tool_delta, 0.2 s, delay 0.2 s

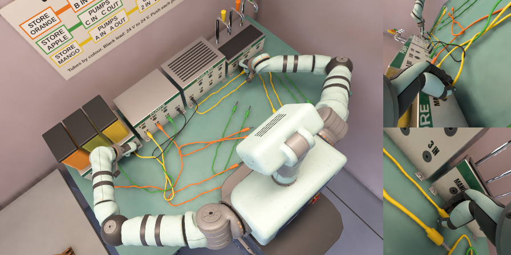R 148 1088 753, 6 99 9, -61 -4 79, 20, tips 13 23 104, 18 55 105, 3 56 105. L -368 1054 341, -10 99 13, -78 1 -63, 3, tips 15 -31 104, 20 -44 105, 5 -49 105. Base. Camera 1104, -10 92 39, 99 10 0

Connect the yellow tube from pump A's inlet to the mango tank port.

R501505503503500499507t500500500i500500500m500514501 L487500502500500500497t504461474i495527482m499516491
